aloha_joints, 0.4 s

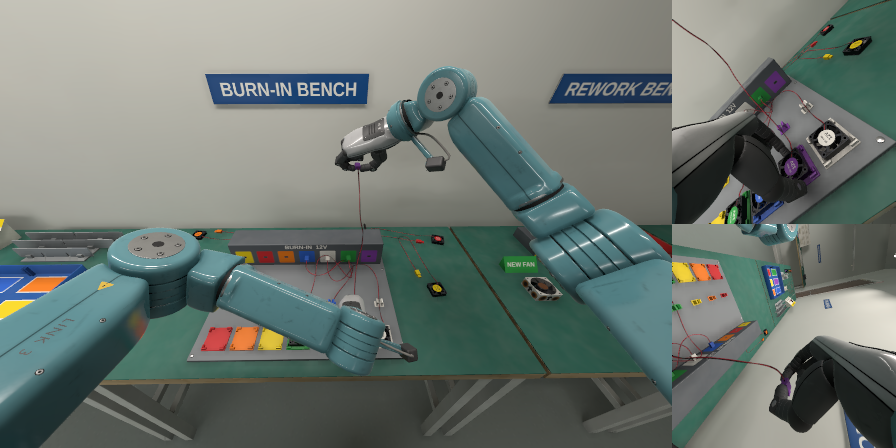R joints 91 18 -47 76 74 -73 -52, 650 -44 314, 58 6 -81, 0 100 7, 1, tips 17 34 106, 19 56 108, 7 45 63. L joints 90 5 -108 108 38 -90 113, 438 -37 17, 3 0 -100, -100 -3 -3, 28, tips 15 -13 124, 15 -67 126, 7 -45 62. Torso joints 257. Base. Head 0 37. Camera 176 0 518, 80 0 -60, 0 -100 0
[1.574, 0.082, -1.888, 1.882, 0.667, -1.565, 1.979, 0.29, 0.015, -0.013, 0.124, 0.015, -0.067, 0.126, 0.007, -0.045, 0.062, 1.582, 0.319, -0.824, 1.334, 1.295, -1.271, -0.913, 0.01, 0.017, 0.034, 0.106, 0.019, 0.056, 0.108, 0.007, 0.045, 0.063, 0.257, 0.000, 0.000, 0.000, 0.002, 0.643]

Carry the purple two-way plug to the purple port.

[1.573, 0.082, -1.889, 1.882, 0.666, -1.566, 1.980, 0.37, 0.015, -0.010, 0.124, 0.015, -0.078, 0.126, 0.007, -0.044, 0.068, 1.582, 0.319, -0.824, 1.334, 1.295, -1.271, -0.912, 0.00, 0.018, 0.041, 0.102, 0.021, 0.048, 0.104, 0.007, 0.045, 0.063, 0.257, 0.000, 0.000, 0.000, 0.002, 0.643]
